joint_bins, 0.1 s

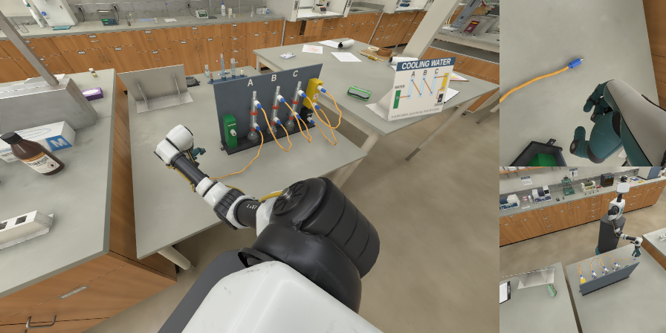R joints 32 9 78 -8 -86 -70, 553 -400 130, 4 -77 -64, 56 54 -62, 14, tips 17 26 107, 17 68 108, 6 44 74, -10 40 66, -21 39 59. Torso joints 371. Base. Head -55 49. Camera 47 -68 709, 36 -54 -76, -82 -57 2

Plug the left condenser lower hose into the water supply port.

127 128 128 129 131 142 39 128 128 128 128 128 128 128 128 128 128 128 128 128 128 128 128 128 128 128 128 128
